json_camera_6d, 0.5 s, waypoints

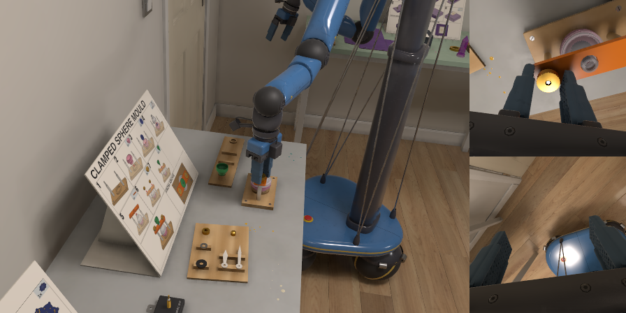R 182 -516 2030, -36 76 54, 68 -18 71, 94. L 71 51 1278, -6 84 54, 61 -40 68, 33. Base. Camera 1623, 6 -84 -54
{"right": {"position": [0.182, -0.516, 2.030], "rotation": [-0.634, -0.627, 0.452, 0.684, -0.182, 0.707], "gripper": 0.094}, "left": {"position": [0.071, 0.051, 1.278], "rotation": [-0.792, -0.369, 0.487, 0.608, -0.401, 0.685], "gripper": 0.033}, "base": [0.000, 0.000, 0.000]}

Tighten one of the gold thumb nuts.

{"right": {"position": [0.182, -0.516, 2.030], "rotation": [-0.634, -0.627, 0.452, 0.684, -0.182, 0.707], "gripper": 0.094}, "left": {"position": [0.071, 0.051, 1.277], "rotation": [-0.909, 0.177, -0.376, -0.412, -0.511, 0.755], "gripper": 0.027}, "base": [0.000, 0.000, 0.000]}
